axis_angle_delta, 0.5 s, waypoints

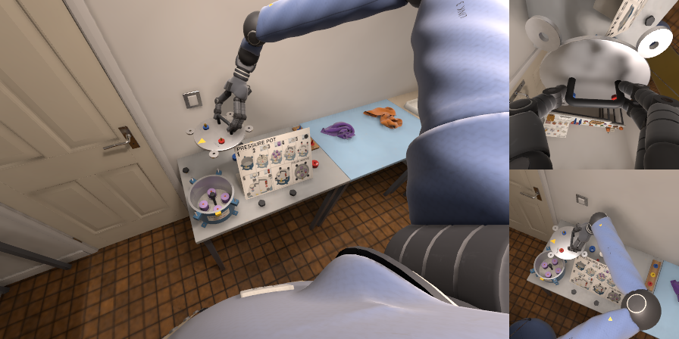R 797 -127 415, -21 49 -84, -92 -39 0, 87, tips 0 -57 177, 15 52 178, -15 53 178. Base. Head -19 50. Camera 132 -32 900, 60 -20 -77, -33 -95 0

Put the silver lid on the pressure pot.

position: -4.5 5.6 -4.3; rotation: 0.01 0.02 1.00 36.6; gripper: 7.3; thumb: 0.0 3.3 -0.5; index: 0.0 -2.6 -0.4; middle: 0.0 -3.0 -0.5
base: 0.0 0.0 0.0
head: 0.1 0.0
